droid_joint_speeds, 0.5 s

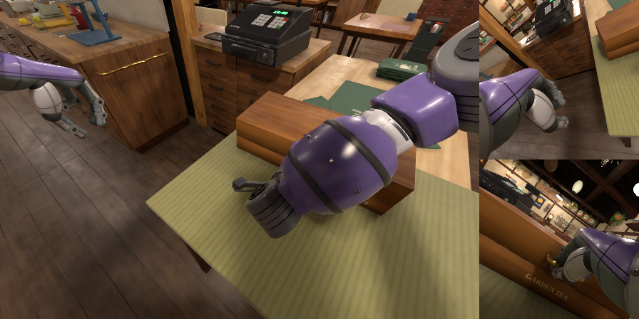R joints 132 15 -135 125 33 -115 150, 509 -134 76, 53 -32 -79, 67 -41 62, 0, tips 16 43 124, 23 51 125, 6 48 124, -10 43 56. L joints 150 85 -99 127 84 -73 33, 450 300 223, 0 0 -100, -98 17 0, 22, tips 15 -28 124, 24 -65 125, 7 -65 125, -10 -41 66. Torso joints 359. Base. Head 3 48. Camera 185 4 436, 67 3 -74, 5 -100 0

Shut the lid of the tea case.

[0.03, -0.05, -0.03, 0.01, 0.05, 0.01, 0.06, 0.97, -0.004, -0.044, 0.009, 0.006, 0.035, 0.006, 0.003, 0.041, 0.008, 0.000, -0.004, 0.010, 0.00, 0.00, 0.00, 0.00, 0.00, 0.00, 0.00, 0.76, 0.000, 0.000, 0.000, 0.000, 0.000, 0.000, 0.000, 0.000, 0.000, 0.000, 0.000, 0.000, -0.001, 0.000, 0.000, 0.000, 0.00, 0.00]
